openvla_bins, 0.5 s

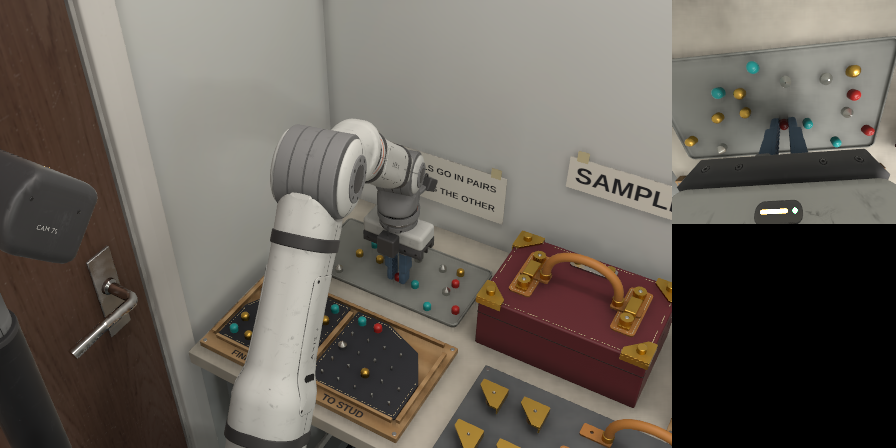R 109 86 1474, 5 76 65, 84 33 -44, 12. Camera 1849, -5 -76 -65

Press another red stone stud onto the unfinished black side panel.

108 123 83 128 128 128 0
